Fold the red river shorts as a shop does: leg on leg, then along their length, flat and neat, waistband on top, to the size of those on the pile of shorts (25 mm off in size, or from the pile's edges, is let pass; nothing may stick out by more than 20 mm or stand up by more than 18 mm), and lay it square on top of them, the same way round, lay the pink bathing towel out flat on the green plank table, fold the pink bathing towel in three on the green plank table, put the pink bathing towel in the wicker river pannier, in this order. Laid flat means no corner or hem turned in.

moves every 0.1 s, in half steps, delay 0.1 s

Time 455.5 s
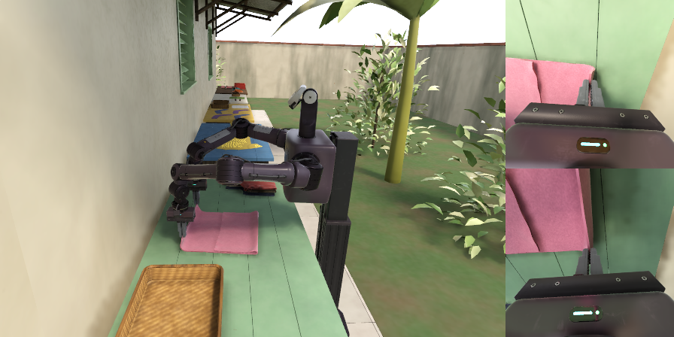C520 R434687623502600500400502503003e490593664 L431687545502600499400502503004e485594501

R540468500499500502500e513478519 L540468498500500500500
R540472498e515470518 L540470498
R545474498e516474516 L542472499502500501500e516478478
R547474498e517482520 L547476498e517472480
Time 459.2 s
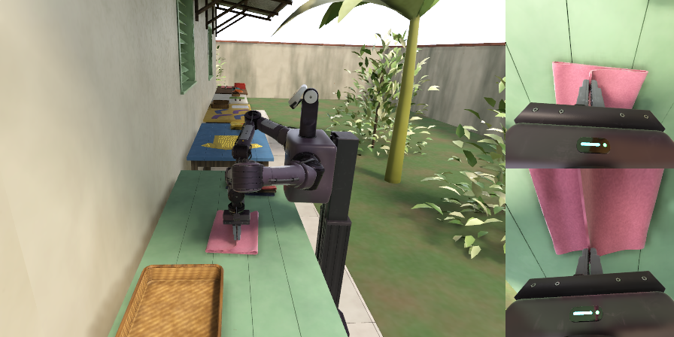C520 R491689622503600500400503503003e505588686 L489689543504600500400504503004e499590477

R515508501 L515508501e497498501
R519510500 L519510500
R521514501 L521512501
R521514501 L521514501
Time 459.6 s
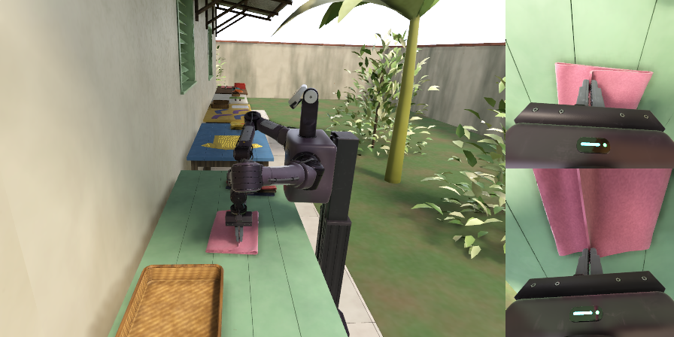C520 R495692622503600500400503503003e505589686 L492692543504600500400504503004e499590478

R521514499 L521516499
R521516499 L521516499
R519516500 L520516498
R517514499 L517514499
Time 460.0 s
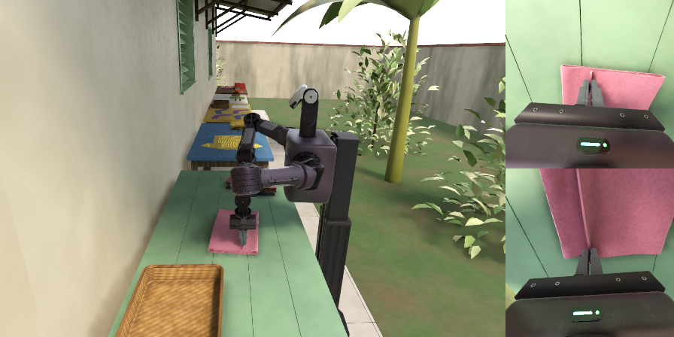C520 R499695622503600500400503503003e505592687 L496695543504600500400504503004e498593478

R515510501 L513510500
R508506501 L508506501
R504502499
hold
